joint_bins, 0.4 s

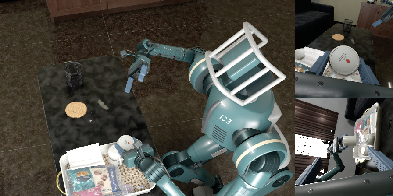R joints -30 50 47 123 -50 67 4, 346 -310 241, 50 85 -17, 34 -38 -86, 110. L joints 33 16 -35 111 -112 60 -31, 449 -71 174, 23 -92 -33, -97 -21 -10, 65. Torso joints 151. Camera 717 821 1483, -24 -62 -74, -95 31 5

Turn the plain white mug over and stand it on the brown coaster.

146 136 93 116 144 102 146 218 122 106 133 102 173 96 55 128 128
